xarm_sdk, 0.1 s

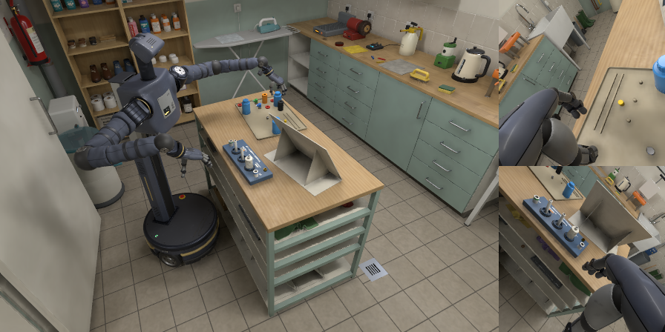R 432 -363 1094, 1 0 -100, 56 83 0, 96, tips 15 -12 123, 21 106 124, 4 106 125, -13 107 122, -28 104 102. L 584 557 1013, -1 0 -100, -100 5 1, 53, tips 15 -13 124, 24 -80 125, 7 -81 125, -10 -41 66, -22 -39 59. Base. Camera 994 -1260 1930, -26 73 -63, 96 29 -5
right.set_servo_cartesian([432.0, -362.6, 1093.6, 179.8, 0.2, 145.7])
right.set_gripper_position(850)
right.move_thumb(15.0, -12.0, 123.1)
right.move_index(21.1, 105.7, 124.2)
right.move_middle(4.0, 106.2, 125.3)
right.move_ring(-12.5, 106.7, 121.6)
right.move_little(-28.1, 104.4, 102.2)
left.set_servo_cartesian([584.0, 557.0, 1013.4, 179.7, -0.2, -92.7])
left.set_gripper_position(467)
left.move_thumb(15.1, -12.8, 124.0)
left.move_index(23.9, -80.2, 125.0)
left.move_middle(6.8, -81.1, 125.5)
left.move_ring(-9.8, -40.6, 66.2)
left.move_little(-21.5, -39.2, 59.5)
base.move(0.0, 0.0, 0.0)

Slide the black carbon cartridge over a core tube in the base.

right.set_servo_cartesian([431.9, -363.0, 1093.2, 179.8, 0.2, 145.7])
right.move_thumb(14.9, -11.9, 123.1)
left.set_servo_cartesian([585.4, 606.6, 992.9, 180.0, -0.3, -91.0])
left.set_gripper_position(462)
left.move_thumb(15.2, -12.3, 124.1)
left.move_index(23.9, -80.3, 125.1)
left.move_ring(-9.8, -40.6, 66.4)
left.move_little(-21.4, -39.2, 59.5)
base.move(-0.1, 0.0, 0.0)
